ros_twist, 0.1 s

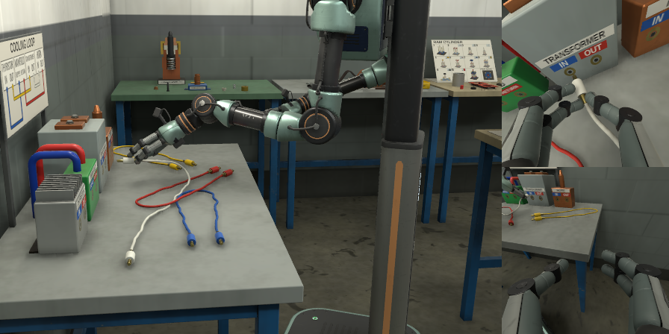R 393 -261 70, 74 57 -36, 63 -78 6, 49, tips 0 -34 145, 12 32 147, -12 32 147. L 572 342 76, 74 35 -58, 14 -92 -37, 7, tips 0 8 144, 12 -23 146, -12 -8 143. Base. Camera -194 1703 487, 30 -92 -27, -95 -31 1

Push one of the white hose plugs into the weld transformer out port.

right_twist: {linear: {x: 0.000, y: 0.000, z: 0.000}, angular: {x: 0.00, y: 0.00, z: 0.00}}
right_gripper: {position: 0.049}
right_thumb: {thumb_x: 0.000, thumb_y: 0.000, thumb_z: 0.000}
right_index: {index_x: 0.000, index_y: 0.000, index_z: 0.000}
right_middle: {middle_x: 0.000, middle_y: 0.000, middle_z: 0.000}
left_twist: {linear: {x: 0.102, y: -0.076, z: -0.073}, angular: {x: 0.00, y: -0.07, z: -0.29}}
left_gripper: {position: 0.000}
left_thumb: {thumb_x: 0.000, thumb_y: 0.000, thumb_z: 0.000}
left_index: {index_x: 0.000, index_y: 0.000, index_z: 0.000}
left_middle: {middle_x: 0.000, middle_y: 0.000, middle_z: 0.000}
cmd_vel: {linear: {x: 0.000, y: 0.000}, angular: {z: 0.00}}
